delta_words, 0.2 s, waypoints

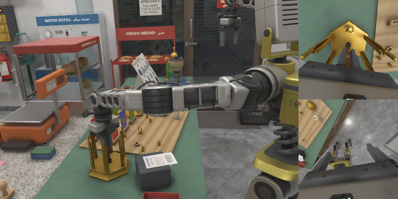R 402 187 1311, 0 100 0, 76 0 65, 110. L -191 506 862, 0 100 0, 63 0 78, 13. Base. Camera 603, -2 34 94, 100 5 0

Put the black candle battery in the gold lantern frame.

R right 0 L right 1 down 4 away 1 close 13 B500500500
